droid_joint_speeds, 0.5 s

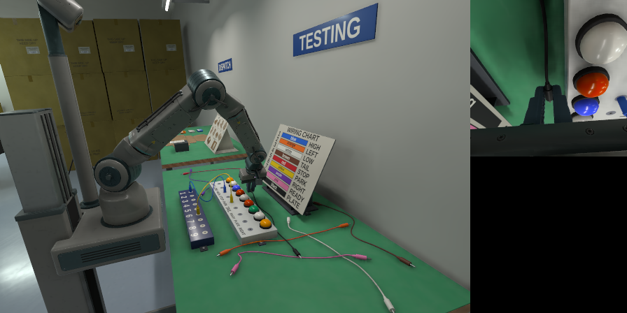R joints 19 47 33 106 7 27 -90, 563 153 45, 4 46 -89, -100 4 -2, 11. Torso joints 486. Base. Camera 196 -852 514, 28 92 -28, 95 -30 -6

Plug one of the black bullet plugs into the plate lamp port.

[-0.47, -0.60, -0.45, 0.08, -0.40, 0.35, 0.48, 1.00, 0.000, 0.000, 0.000, 0.000]
